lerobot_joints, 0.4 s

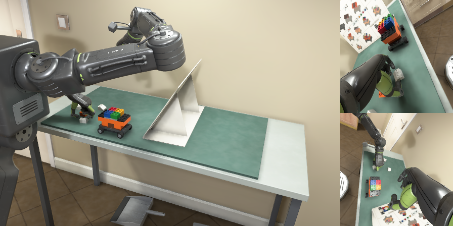R joints 127 68 -113 111 117 -60 -16, 432 -231 335, 0 0 -100, 56 83 0, 25, tips 17 19 107, 16 75 107, 7 43 74, -10 40 66, -22 39 59. L joints 53 29 -73 90 72 -53 -23, 457 16 27, 0 1 -100, -25 97 1, 25, tips 16 -19 107, 16 -75 108, 6 -44 74, -10 -40 66, -22 -39 60. Torso joints 459. Base. Camera -550 -770 693, 84 29 -45, 35 -94 4
{"right_j1.pos": 127.3, "right_j2.pos": 67.5, "right_j3.pos": -113.0, "right_j4.pos": 111.5, "right_j5.pos": 116.7, "right_j6.pos": -60.3, "right_j7.pos": -16.3, "right_grip.pos": 27, "right_thumb_x.pos": 16.7, "right_thumb_y.pos": 18.7, "right_thumb_z.pos": 106.7, "right_index_x.pos": 16.2, "right_index_y.pos": 75.2, "right_index_z.pos": 107.5, "right_middle_x.pos": 6.6, "right_middle_y.pos": 43.2, "right_middle_z.pos": 73.8, "right_ring_x.pos": -9.7, "right_ring_y.pos": 39.9, "right_ring_z.pos": 65.9, "right_little_x.pos": -21.7, "right_little_y.pos": 39.4, "right_little_z.pos": 59.3, "left_j1.pos": 52.8, "left_j2.pos": 29.1, "left_j3.pos": -73.2, "left_j4.pos": 90.4, "left_j5.pos": 71.6, "left_j6.pos": -52.7, "left_j7.pos": -23.1, "left_grip.pos": 26, "left_thumb_x.pos": 16.2, "left_thumb_y.pos": -19.0, "left_thumb_z.pos": 106.6, "left_index_x.pos": 16.5, "left_index_y.pos": -74.7, "left_index_z.pos": 107.8, "left_middle_x.pos": 6.3, "left_middle_y.pos": -43.7, "left_middle_z.pos": 74.5, "left_ring_x.pos": -9.7, "left_ring_y.pos": -39.9, "left_ring_z.pos": 66.0, "left_little_x.pos": -21.7, "left_little_y.pos": -39.2, "left_little_z.pos": 59.8, "t1.pos": 459.2, "forward.pos": 0.0, "left.pos": 0.0, "turn_left.pos": 0.0}

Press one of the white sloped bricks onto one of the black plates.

{"right_j1.pos": 127.3, "right_j2.pos": 67.5, "right_j3.pos": -113.0, "right_j4.pos": 111.4, "right_j5.pos": 116.7, "right_j6.pos": -60.3, "right_j7.pos": -16.4, "right_grip.pos": 26, "right_thumb_x.pos": 16.4, "right_thumb_y.pos": 19.3, "right_thumb_z.pos": 106.9, "right_index_x.pos": 15.9, "right_index_y.pos": 75.3, "right_index_z.pos": 107.5, "right_middle_x.pos": 6.6, "right_middle_y.pos": 43.6, "right_middle_z.pos": 73.1, "right_ring_x.pos": -9.8, "right_ring_y.pos": 39.7, "right_ring_z.pos": 65.7, "right_little_x.pos": -21.5, "right_little_y.pos": 39.4, "right_little_z.pos": 59.4, "left_j1.pos": 52.1, "left_j2.pos": 28.7, "left_j3.pos": -73.4, "left_j4.pos": 89.4, "left_j5.pos": 71.4, "left_j6.pos": -51.9, "left_j7.pos": -23.9, "left_grip.pos": 27, "left_thumb_x.pos": 16.1, "left_thumb_y.pos": -18.8, "left_thumb_z.pos": 106.6, "left_index_x.pos": 16.5, "left_index_y.pos": -74.7, "left_index_z.pos": 107.7, "left_middle_x.pos": 6.2, "left_middle_y.pos": -43.6, "left_middle_z.pos": 73.7, "left_ring_x.pos": -9.7, "left_ring_y.pos": -39.9, "left_ring_z.pos": 66.2, "left_little_x.pos": -21.4, "left_little_y.pos": -39.3, "left_little_z.pos": 59.4, "t1.pos": 459.2, "forward.pos": 0.0, "left.pos": 0.0, "turn_left.pos": 0.0}
